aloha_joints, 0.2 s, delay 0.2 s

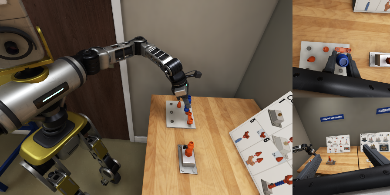R joints -38 71 117 132 -52 69 7, 237 -291 507, 82 56 -10, 57 -82 9, 110. L joints 81 76 -82 111 -112 73 51, 479 382 131, 43 10 -90, 24 -97 0, 24. Torso joints 434. Base. Camera 555 -197 624, -36 68 -64, 89 46 -1
[1.415, 1.330, -1.426, 1.932, -1.960, 1.274, 0.889, 0.22, -0.658, 1.232, 2.034, 2.309, -0.899, 1.209, 0.122, 1.00, 0.434, 0.000, 0.000, 0.000]

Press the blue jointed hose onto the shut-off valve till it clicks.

[1.466, 1.075, -1.380, 1.951, -1.989, 1.466, 1.092, 0.00, -0.657, 1.233, 2.035, 2.308, -0.899, 1.209, 0.122, 1.00, 0.434, 0.000, 0.000, 0.000]
